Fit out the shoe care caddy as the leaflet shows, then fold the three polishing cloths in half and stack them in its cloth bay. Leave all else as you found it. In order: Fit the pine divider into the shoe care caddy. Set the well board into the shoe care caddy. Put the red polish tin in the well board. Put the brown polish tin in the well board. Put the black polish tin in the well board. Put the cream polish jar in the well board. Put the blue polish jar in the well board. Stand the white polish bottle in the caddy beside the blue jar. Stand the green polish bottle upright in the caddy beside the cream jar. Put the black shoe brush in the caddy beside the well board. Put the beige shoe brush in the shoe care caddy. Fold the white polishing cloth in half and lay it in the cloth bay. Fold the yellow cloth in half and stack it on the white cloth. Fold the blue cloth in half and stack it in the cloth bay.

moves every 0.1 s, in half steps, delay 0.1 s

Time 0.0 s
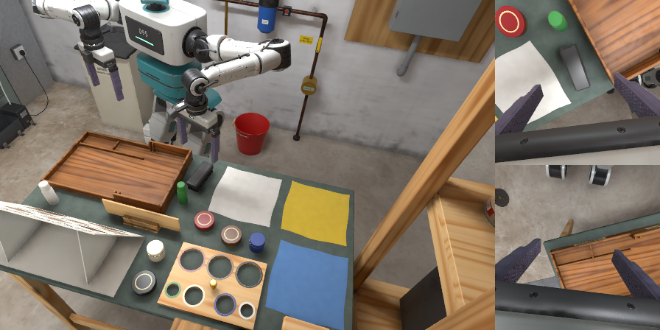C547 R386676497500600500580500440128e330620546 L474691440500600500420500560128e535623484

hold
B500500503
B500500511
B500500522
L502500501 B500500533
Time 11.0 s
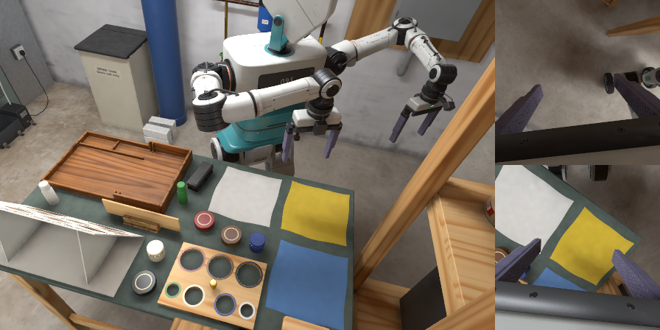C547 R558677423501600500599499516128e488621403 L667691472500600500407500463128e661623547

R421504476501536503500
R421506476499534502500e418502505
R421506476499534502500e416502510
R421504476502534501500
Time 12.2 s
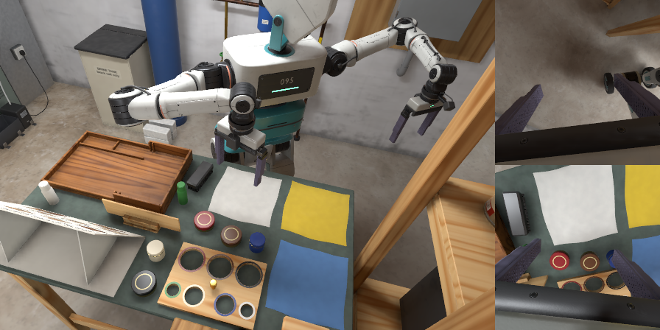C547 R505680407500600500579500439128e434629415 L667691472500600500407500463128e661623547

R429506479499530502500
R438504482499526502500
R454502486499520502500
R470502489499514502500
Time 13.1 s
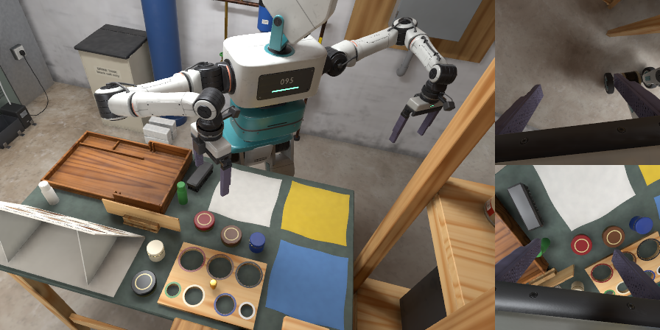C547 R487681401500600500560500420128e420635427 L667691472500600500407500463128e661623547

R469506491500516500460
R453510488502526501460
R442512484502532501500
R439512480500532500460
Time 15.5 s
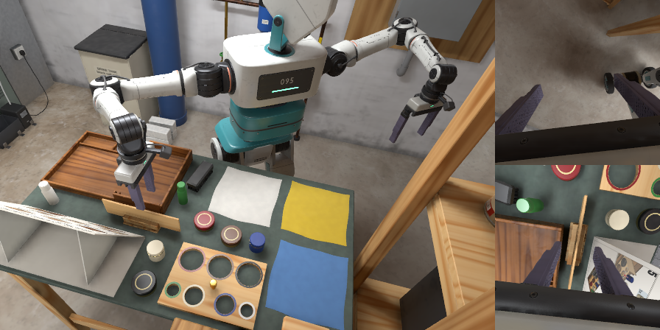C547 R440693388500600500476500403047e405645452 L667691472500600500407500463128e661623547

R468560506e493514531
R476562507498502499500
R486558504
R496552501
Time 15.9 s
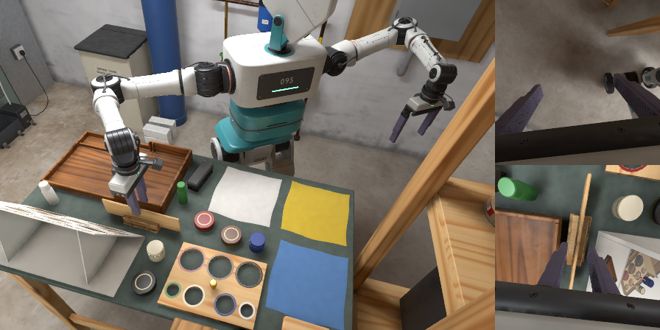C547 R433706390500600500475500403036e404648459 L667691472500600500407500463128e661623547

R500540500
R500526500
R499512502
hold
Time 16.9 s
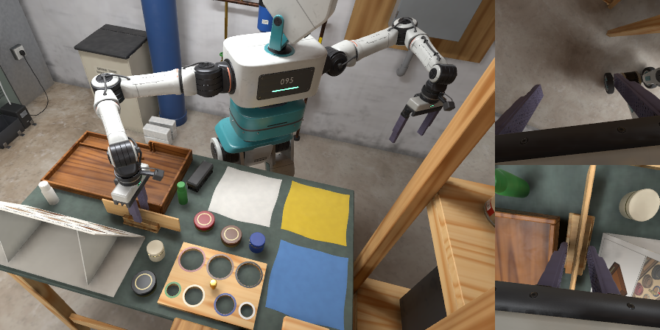C547 R433715390500600499475499403034e403648460 L667691472500600500407500463128e661623547

hold
hold
hold
hold
R500478500
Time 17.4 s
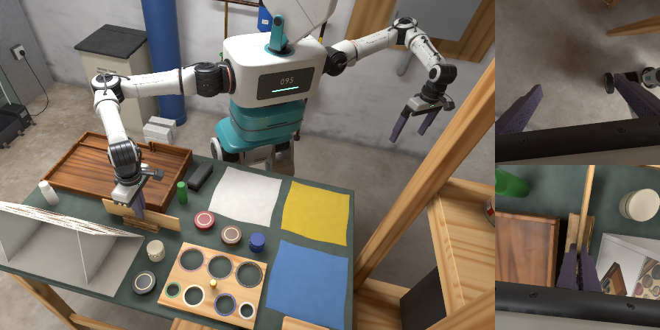C547 R433715390500600499475499403005e403648460 L667691472500600500407500463128e661623547

R500456500
R500434500
R500420500502500501500
R497416509
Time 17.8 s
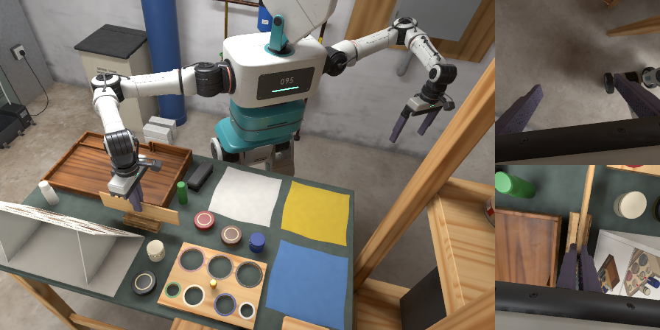C547 R433704390500600499475499403005e403647460 L667691472500600500407500463128e661623547

R495424521502498501500
R491452525500484500500e500508506
R492478523502470501500
R491492525502466501500
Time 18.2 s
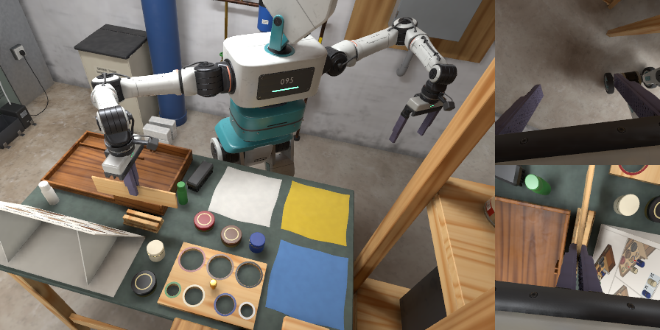C547 R432691394500600499480499402005e403648460 L667691472500600500407500463128e661623547

R492496529500466500500
R490498535500466500500e494496536
R487500536502464501500e492486542
R487500536502464501500e494488540
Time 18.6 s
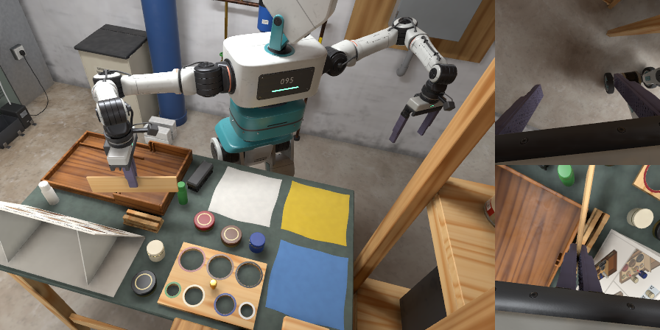C547 R429690401500600500510500400005e402648465 L667691472500600500407500463128e661623547

R489498538500466500500e497490545
R489498538501466498500e497488545
R489500538501466498500e498486546
R487500538500466500500e498488546
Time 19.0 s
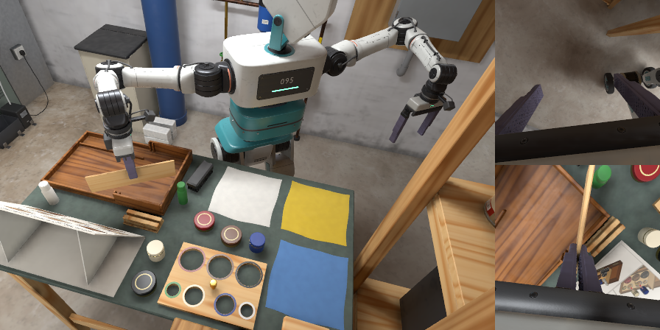C547 R426690410500600500536500407005e402646475 L667692472500600500407500463128e661623547

R489498538500464500500e505482546
R489500538502464501500e504480548
R487500538502466501500e506478549
R487498536500466500500e509476552
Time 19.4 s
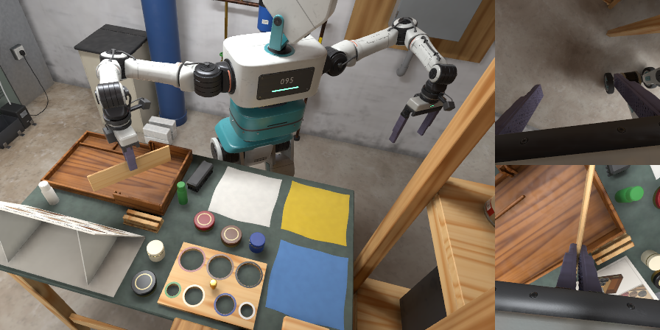C547 R424690418500600500560500420005e402642486 L667691472500600500407500463128e661623547

R487498536500464500500e511474553
R489500538500464500500e514478550
R489500538500466500500e516482546
R490500535500466500500e514490537
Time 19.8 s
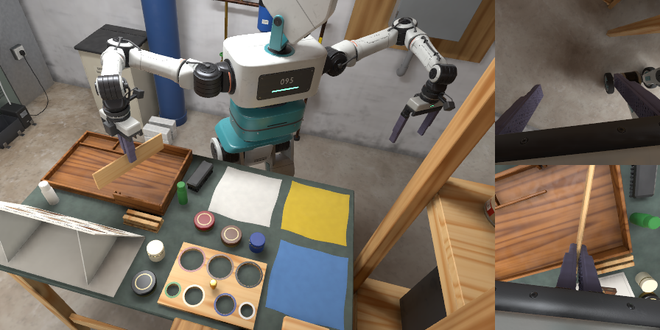C547 R421689426500600500580500439005e405637497 L667691472500600500407500463128e661623547

R489502530500466500500
R489510532502468501500
R487520536502470501500
R487536536500476500500
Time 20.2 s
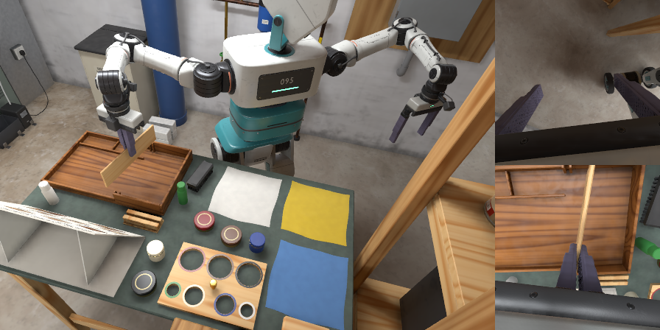C547 R418691434500600500592500461005e408636506 L667691472500600500407500463128e661623547

R491548533500482500500
R494544523500486500500
R495530513500490500500
R497514508
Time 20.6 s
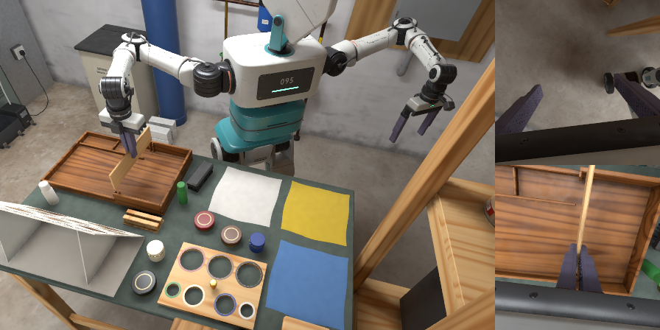C547 R417700440500600500597500474005e412640514 L667691472500600500407500463128e661623547

R499504504
R500500500500500500500
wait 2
R498504499e499508497
R498510499
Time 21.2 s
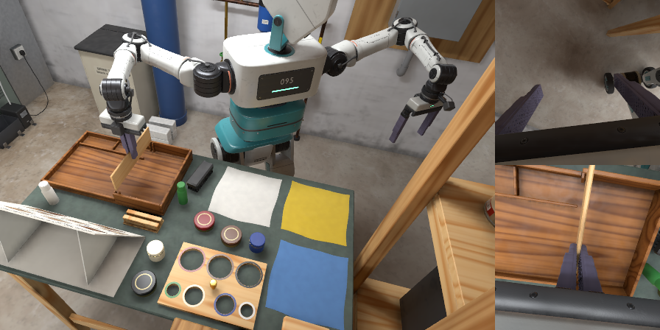C547 R416701440500600500597500476005e412640515 L667691472500600500407500463128e661623547

R498516499
R500520500
R500522500500498500500
R500522500
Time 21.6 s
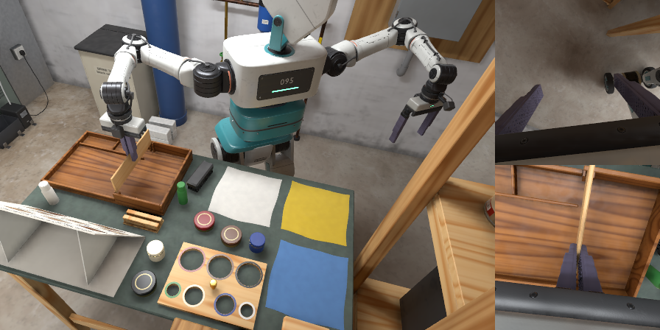C547 R416705440500600500597500476005e412641515 L667691472500600500407500463128e661623547

R498522499
R500522500
R500522500
R500522500
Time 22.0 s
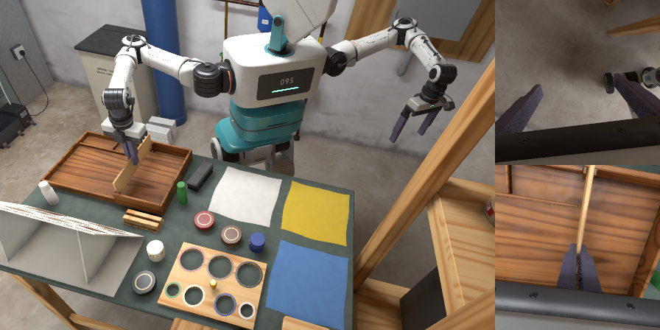C547 R416710440500600500597500476005e412642515 L667691472500600500407500463128e661623547

R500520500
R498516499e499510497
R498512499
R500508500
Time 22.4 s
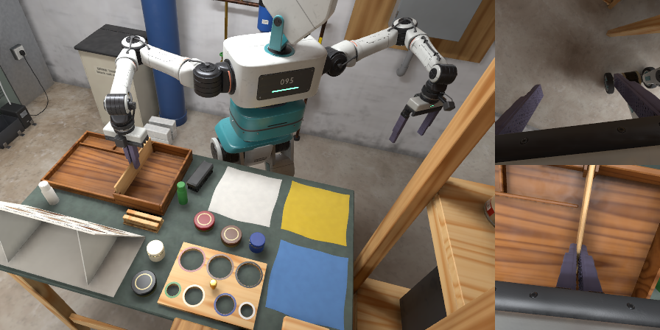C547 R416714440500600500597500476005e412643515 L667691472500600500407500463128e661623547

R500504500
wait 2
R500504500
R500508500
R500510500500500500500
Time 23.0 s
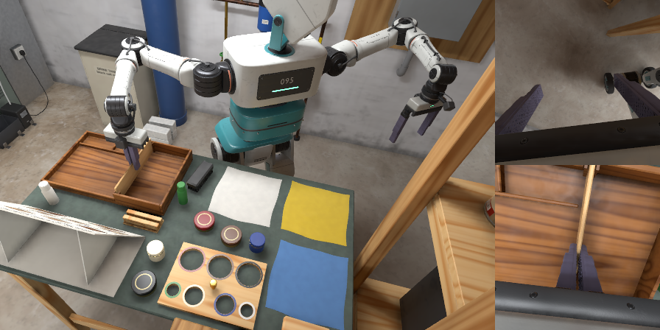C547 R416715440500600501597500476005e412644515 L667691472500600500407500463128e661623547

R500512500
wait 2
R499518502
R499522502
R500526500
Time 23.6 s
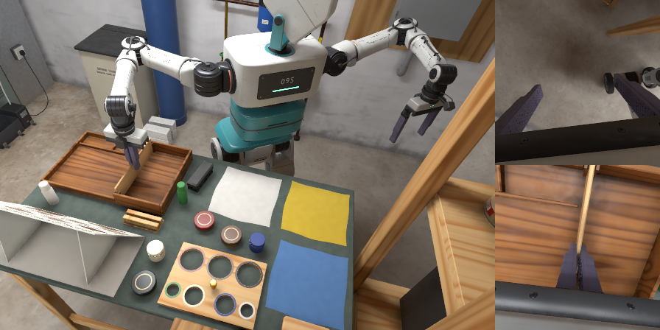C547 R416715440500600501597500476005e412643515 L667692472500600500407500463128e661623547

R500528500
hold
hold
R499516502501500498540
R499504502
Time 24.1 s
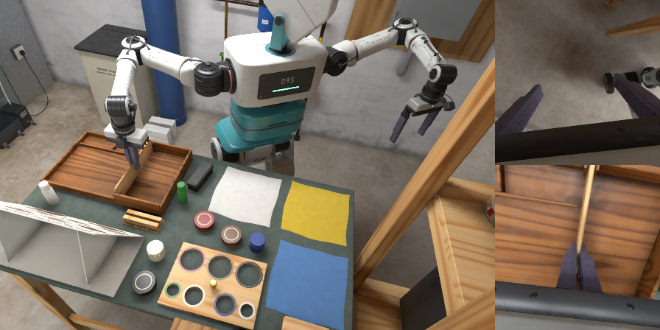C547 R416715440500600500597500476005e412643514 L668692473500600500407500463128e661623547

R499502502500500500500
R500496500
R500472500e501498498
R500448500e500496500 Le499498502
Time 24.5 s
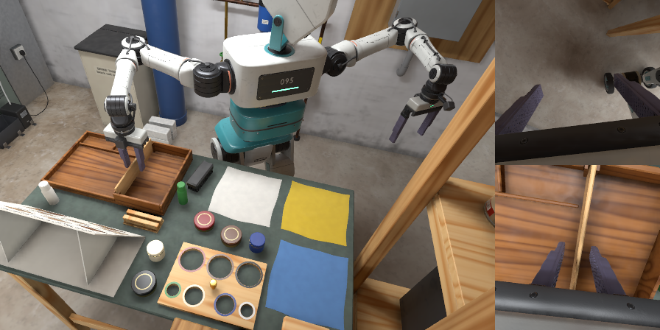C547 R416715440500600500597500476045e412643515 L667691472500600500407500463128e661623547

R500440500e501490498 Le499500502
R500442500e499488497
R500450500
R500464500
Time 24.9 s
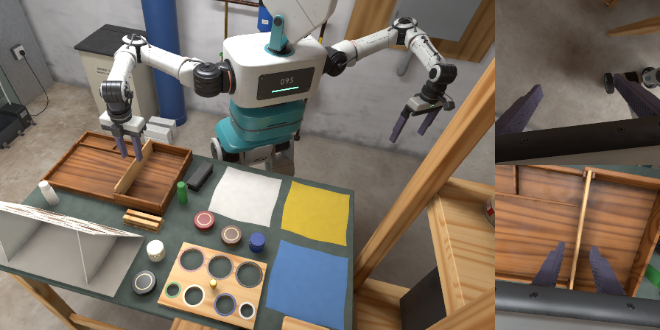C547 R416702440500600500597500476045e412641515 L667691472500600500407500463128e661623547

R500480500
hold
hold
hold
hold
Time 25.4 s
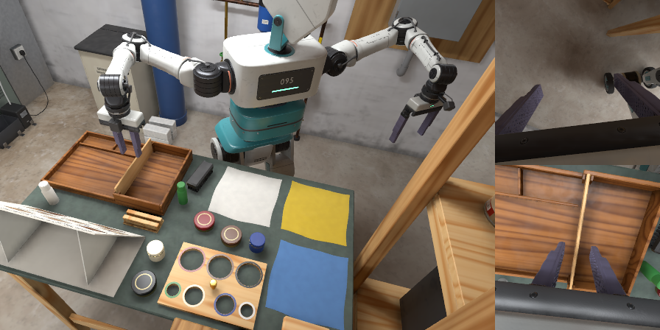C547 R416698440500600500597500476045e412640515 L667691472500600500407500463128e661623547

R507500492500508500500
R514498484500518500500
R519498475500526500500
R524496468500532500500
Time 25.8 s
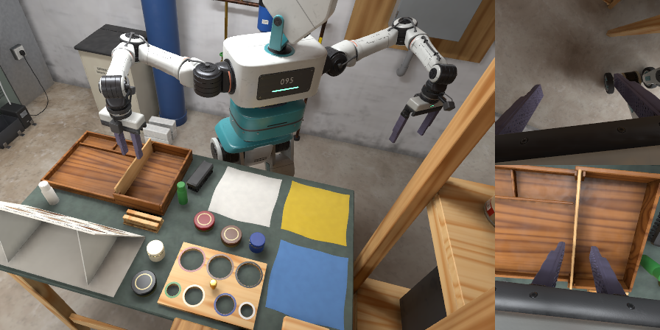C547 R418698438500600500594500467045e411639513 L667691472500600500407500463128e661623547

R527496465500536500500
R527496467500536500500e483498458
R525496466500536500500
R525496466498536499500
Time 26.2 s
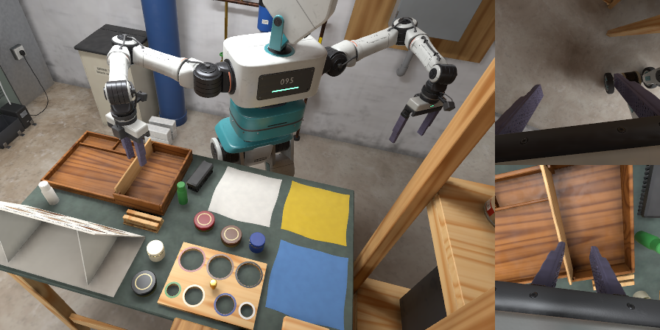C547 R424697431500600501582501443045e407637504 L667691472500600500407500463128e661623547

R527496467498536499500
R527496467500536500500
R525496466500536500500
R525496466498536499500
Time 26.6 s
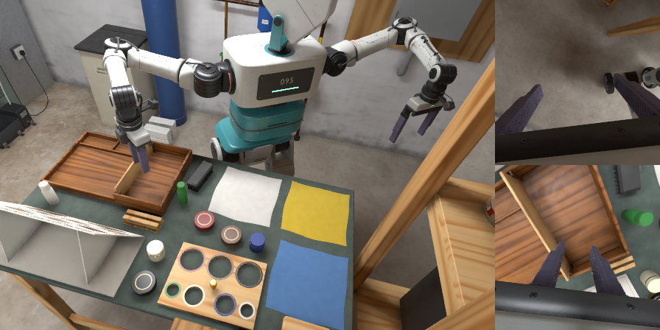C547 R429696423500600501563501423045e404635494 L667691472500600500407500463128e661623547

R527496467498536499500
R527496467500536500500
R525496466500536500500e494508451
R525496466500536500500
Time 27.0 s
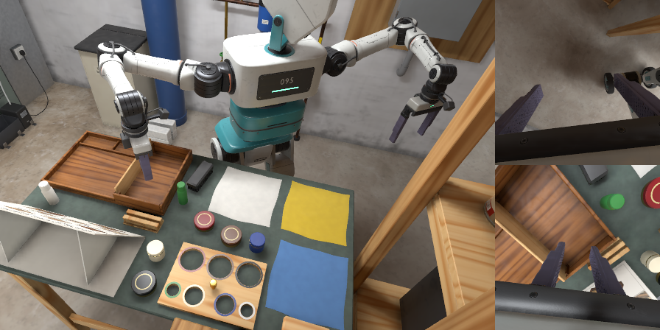C547 R435695416500600501539501408045e403634484 L667691472500600500407500463128e661623547

R527496467498536499500
R527498467498534499500
R525498464500534500500
R525498464500536500500
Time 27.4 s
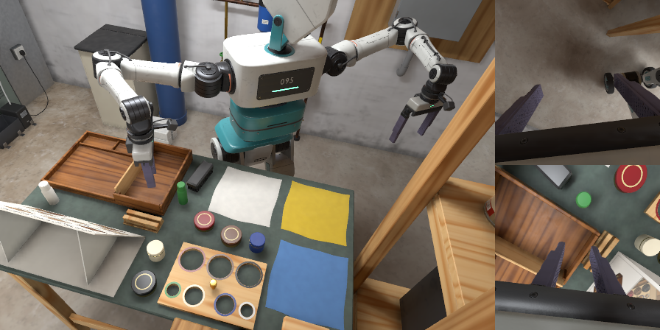C547 R441694408500600500513500401045e402636473 L667691472500600500407500463128e661623547

R527498465500536500500
R527498465500536500500
R528500463498536499500
R529502461498536499500
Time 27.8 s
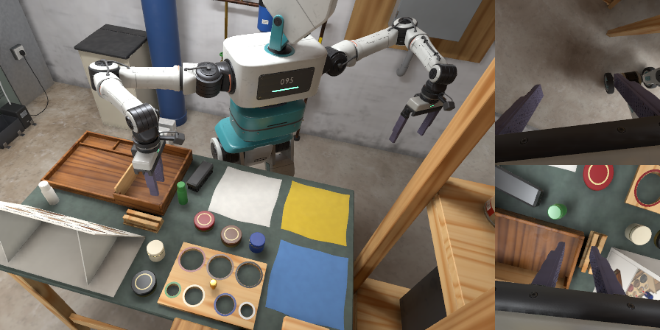C547 R447694400500600501485501401045e403637461 L667691472500600500407500463128e661623547

R529502461500536500500
R531502460500536500500
R532504456500536500500
R532506456500534500500
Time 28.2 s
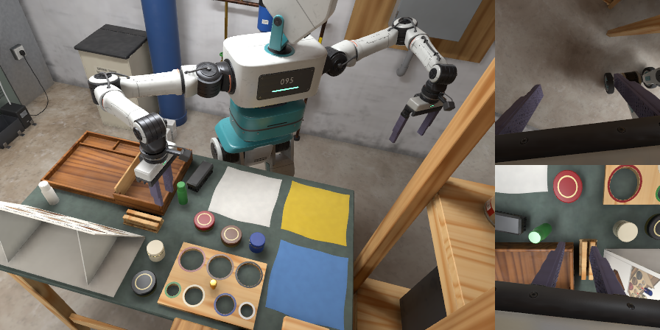C547 R454694391500600501458501409045e406641450 L667691472500600500407500463128e661623547

R534506453497534501500
R534506453497536501500
R534508453500536500500
R534510451500536500500
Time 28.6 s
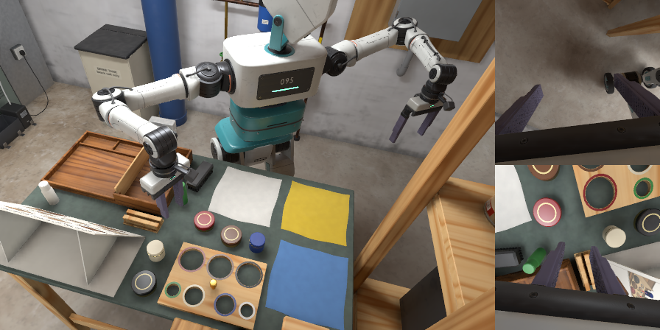C547 R461696381500600500435500424045e412645437 L667691472500600500407500463128e661623547

R536512451498536499500
R536512451498536499500
R534510451497534501500e539506455
R534510451499534502500
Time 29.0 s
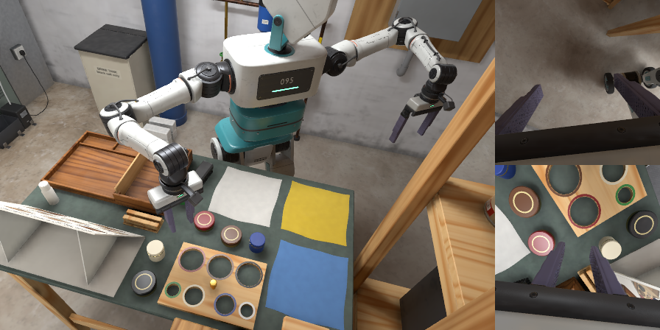C547 R469698370500600501417501445045e420649426 L667691472500600500407500463128e661623547

R535510449498536499500
R534510451498536499500
R536510451498536499500
R536510451498534499500
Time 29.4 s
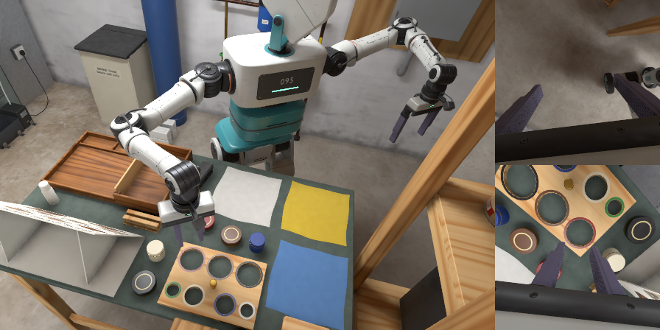C547 R477700359500600501405500470045e430651417 L667691472500600500407500463128e661623547

R534510451500534500500
R535510449500536500500
R535510449497536501500
R534510453497534501500
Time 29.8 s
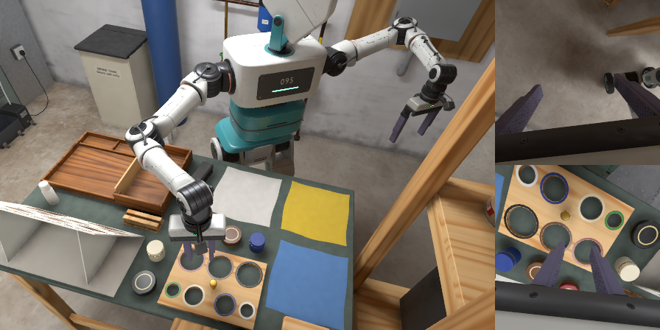C547 R485703348500600501400500497045e442652409 L667691472500600500407500463128e661623547

R532508458497532501500
R528508463498528499500
R521506469498520499500
R514504479497512501500
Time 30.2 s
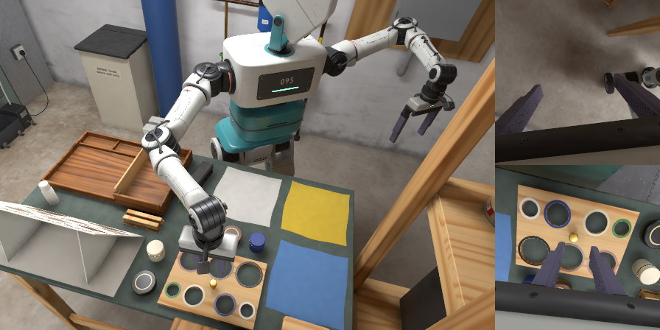C547 R491704339500600501402500520045e454652403 L667691472500600500407500463128e661623547

R506502489500506500500
R501500496500502500500
R500500500
hold
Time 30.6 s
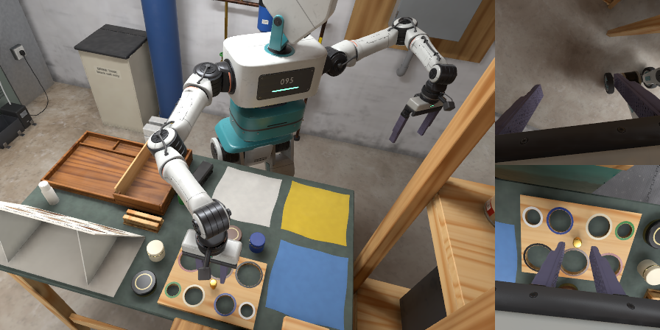C547 R493705337500600500403500524045e458651402 L667691472500600500407500463128e661623547

R500506500500500500489
R500526500
R500548500
R499558502
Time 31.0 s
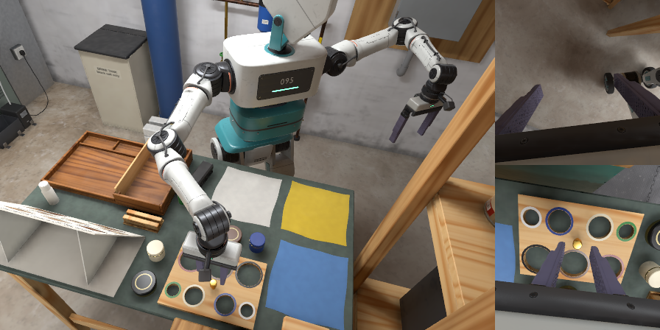C547 R493709337500600500403500524045e458652402 L667691472500600500407500463128e661623547

R499556502
R500548500
R502536501
R502520501
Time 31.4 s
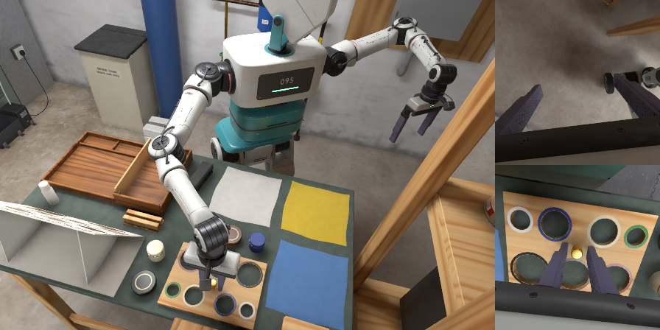C547 R493719337500600500403500524034e457657403 L667691472500600500407500463128e661623547

hold
hold
hold
hold
R500500500500500500466
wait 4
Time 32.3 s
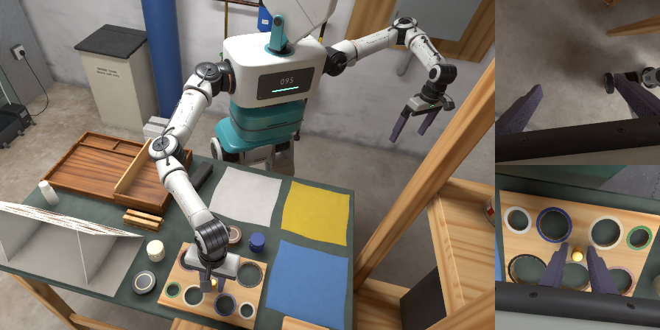C547 R493722337500600500403500524034e457658403 L667691472500600500407500463128e661623547

hold
hold
hold
R500478500
R501456503
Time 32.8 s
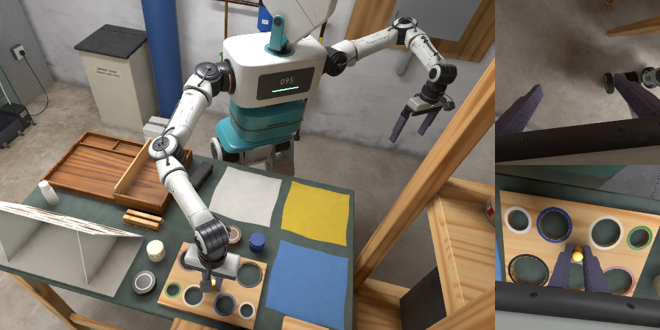C547 R493722337500600500403500524019e457658403 L667691472500600500407500463128e661623547

R501432503
R501418504
R499414508
R495420520
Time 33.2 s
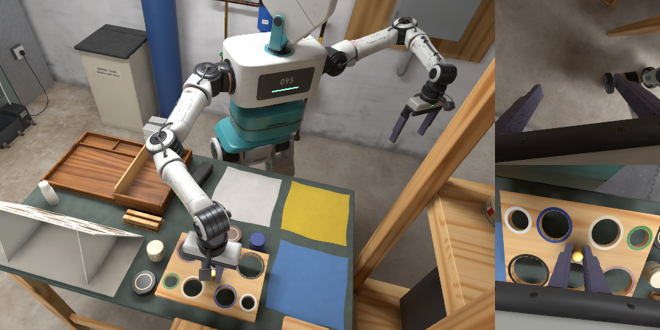C547 R493706338500600500403500524019e457653402 L667691472500600500407500463128e661623547

R486436540
R479454560e436488526
R473478575e425490533
R471494581
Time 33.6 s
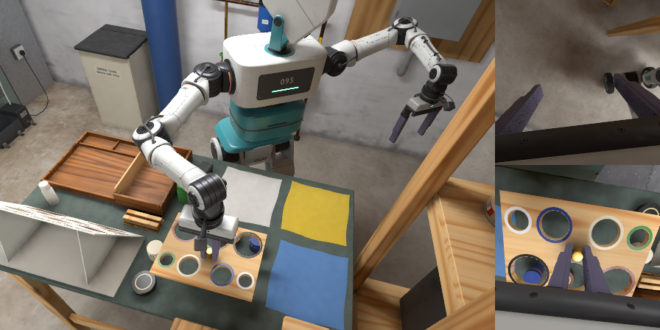C547 R490694348500600499403500524019e448648405 L667691472500600500407500463128e661623547

R471500581
R471500581
R471500583
R469500582
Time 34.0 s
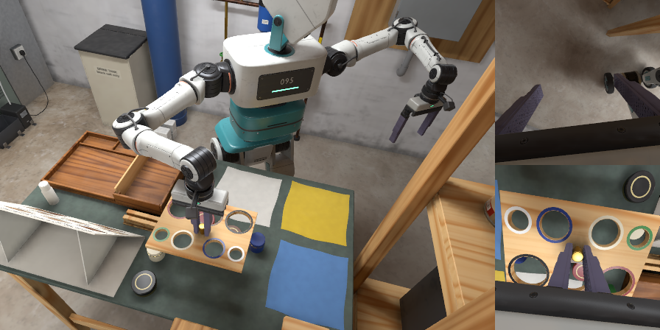C547 R483693366500600499403500524019e433648414 L667691472500600500407500463128e661623547

R467500580
R466500579
R457500572
R447500566
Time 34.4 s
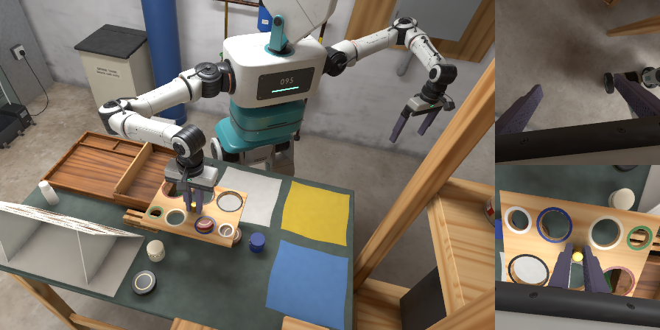C547 R475693383500600499403500524019e420647426 L667691472500600500407500463128e661623547

R436500556
R430500547
R426498542
R424498541
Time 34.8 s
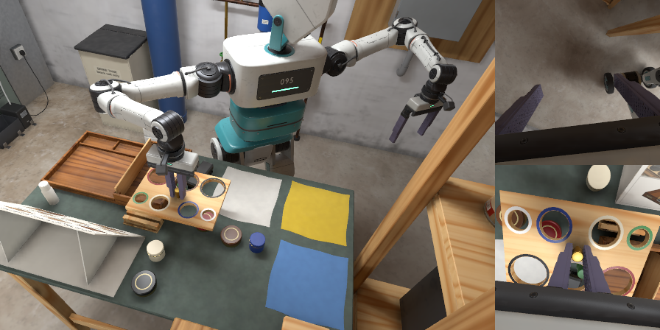C547 R461693395500600500403500524019e409643443 L667691472500600500407500463128e661623547

R424500541
R425500539
R425498539
R425498539
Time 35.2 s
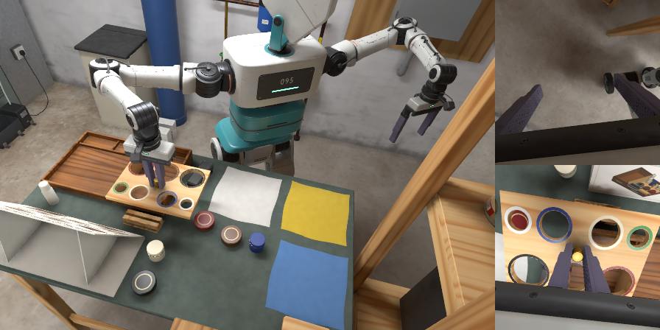C547 R444694404500600500403500524019e403637464 L667691472500600500407500463128e661623547

R425498539e497490580
R425498539e501496575
R424498541e506496568
R424498541
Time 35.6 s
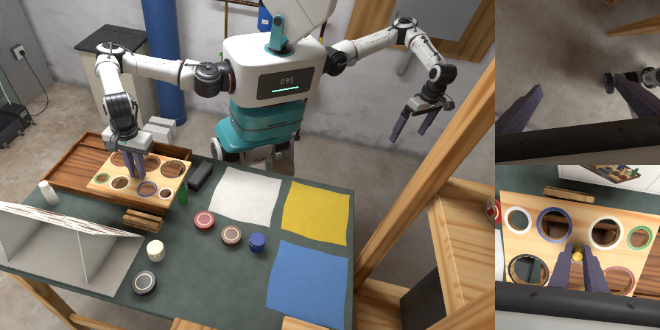C547 R427693413500600500403500524019e402634482 L667691472500600500407500463128e661623547

R425498539
R425498539
R425500539
R425498539
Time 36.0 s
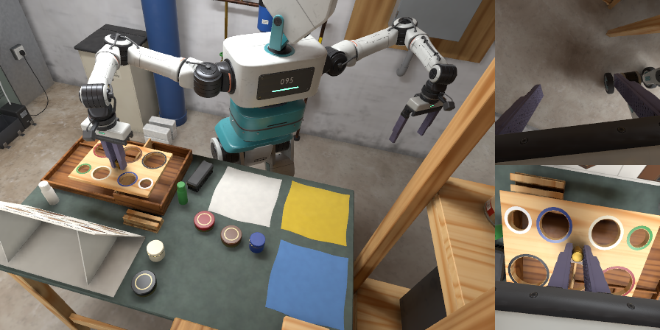C547 R410693422500600500403500524019e405633495 L667691472500600500407500463128e661623547

R425498539e511506536
R425498539e509508529
R425500539e508504524
R426500540e508500520
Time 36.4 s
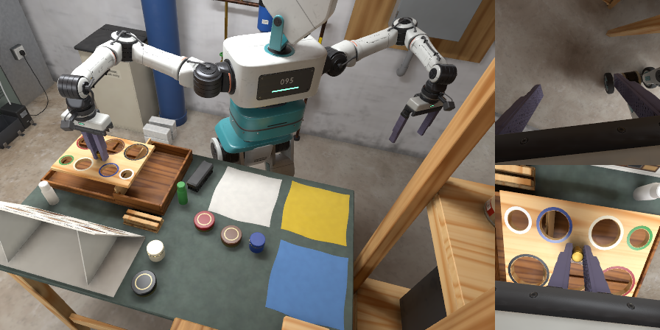C547 R393693430500600500403500524019e407634503 L667691472500600500407500463128e661623547

R429510538e507504517
R437524535e504508512
R461542520e502512507
R487552506e500518506
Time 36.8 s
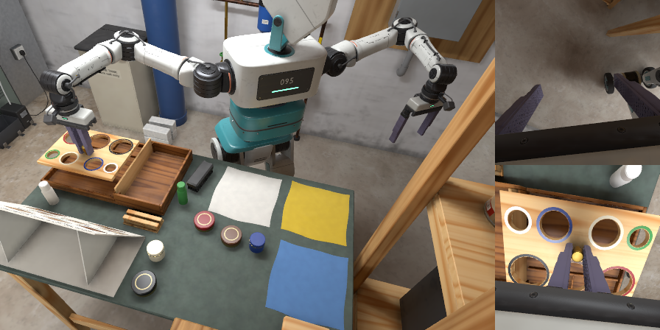C547 R379698438500600500403500524019e408635507 L667691472500600500407500463128e661623547

R500546500
R503532499
R503516499
hold
